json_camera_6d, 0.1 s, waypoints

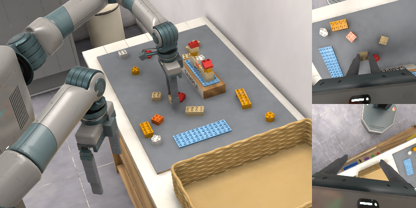R -120 159 1284, 12 78 61, 27 -62 74, 128. L 63 -26 1862, 13 78 62, -27 -57 78, 30. Base. Camera 1931, -13 -78 -61
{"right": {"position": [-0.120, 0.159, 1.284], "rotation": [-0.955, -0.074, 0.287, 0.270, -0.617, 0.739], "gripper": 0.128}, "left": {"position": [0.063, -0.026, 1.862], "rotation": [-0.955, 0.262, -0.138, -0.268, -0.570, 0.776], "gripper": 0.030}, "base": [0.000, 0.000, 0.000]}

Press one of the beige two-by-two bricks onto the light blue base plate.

{"right": {"position": [-0.120, 0.160, 1.283], "rotation": [-0.955, -0.073, 0.288, 0.270, -0.618, 0.738], "gripper": 0.128}, "left": {"position": [0.075, 0.016, 1.801], "rotation": [-0.953, 0.266, -0.144, -0.276, -0.565, 0.778], "gripper": 0.000}, "base": [0.000, 0.001, -0.001]}
